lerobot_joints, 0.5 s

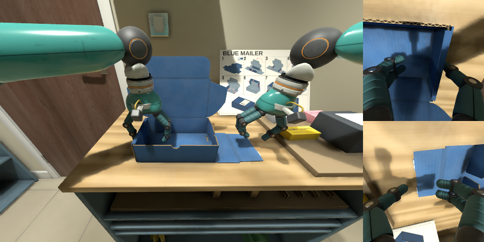R joints 62 59 -61 94 80 -71 -44, 493 -222 42, 7 18 -98, 0 98 18, 53, tips 0 -40 139, 12 31 131, -12 30 131. L joints 67 34 -58 85 64 -91 -31, 495 97 40, 3 0 -100, 0 100 0, 75, tips 0 47 146, 12 -46 146, -12 -46 147. Torso joints 480. Base. Head 0 31. Camera 198 0 277, 85 0 -52, 0 -100 0
{"right_j1.pos": 62.5, "right_j2.pos": 58.8, "right_j3.pos": -61.5, "right_j4.pos": 93.7, "right_j5.pos": 79.9, "right_j6.pos": -71.3, "right_j7.pos": -44.1, "right_grip.pos": 42, "right_thumb_x.pos": 0.0, "right_thumb_y.pos": -39.8, "right_thumb_z.pos": 138.9, "right_index_x.pos": 11.5, "right_index_y.pos": 30.8, "right_index_z.pos": 130.9, "right_middle_x.pos": -11.5, "right_middle_y.pos": 30.4, "right_middle_z.pos": 131.1, "left_j1.pos": 67.2, "left_j2.pos": 33.8, "left_j3.pos": -57.8, "left_j4.pos": 84.8, "left_j5.pos": 64.2, "left_j6.pos": -91.2, "left_j7.pos": -31.3, "left_grip.pos": 60, "left_thumb_x.pos": 0.0, "left_thumb_y.pos": 46.5, "left_thumb_z.pos": 145.6, "left_index_x.pos": 11.5, "left_index_y.pos": -45.7, "left_index_z.pos": 146.4, "left_middle_x.pos": -11.5, "left_middle_y.pos": -45.8, "left_middle_z.pos": 146.7, "t1.pos": 479.8, "forward.pos": 0.0, "left.pos": 0.0, "turn_left.pos": 0.0, "pan.pos": -0.1, "tilt.pos": 31.5}

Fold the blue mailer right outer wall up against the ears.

{"right_j1.pos": 62.1, "right_j2.pos": 58.5, "right_j3.pos": -61.6, "right_j4.pos": 93.4, "right_j5.pos": 79.6, "right_j6.pos": -70.9, "right_j7.pos": -44.2, "right_grip.pos": 35, "right_thumb_x.pos": 0.0, "right_thumb_y.pos": -31.3, "right_thumb_z.pos": 129.4, "right_index_x.pos": 11.5, "right_index_y.pos": 29.1, "right_index_z.pos": 130.5, "right_middle_x.pos": -11.5, "right_middle_y.pos": 29.2, "right_middle_z.pos": 130.8, "left_j1.pos": 66.3, "left_j2.pos": 32.8, "left_j3.pos": -58.6, "left_j4.pos": 83.5, "left_j5.pos": 62.9, "left_j6.pos": -89.8, "left_j7.pos": -31.6, "left_grip.pos": 60, "left_thumb_x.pos": 0.0, "left_thumb_y.pos": 46.6, "left_thumb_z.pos": 145.8, "left_index_x.pos": 11.5, "left_index_y.pos": -45.6, "left_index_z.pos": 146.4, "left_middle_x.pos": -11.5, "left_middle_y.pos": -45.9, "left_middle_z.pos": 146.7, "t1.pos": 479.8, "forward.pos": 0.0, "left.pos": -0.1, "turn_left.pos": 0.0, "pan.pos": 0.0, "tilt.pos": 31.4}
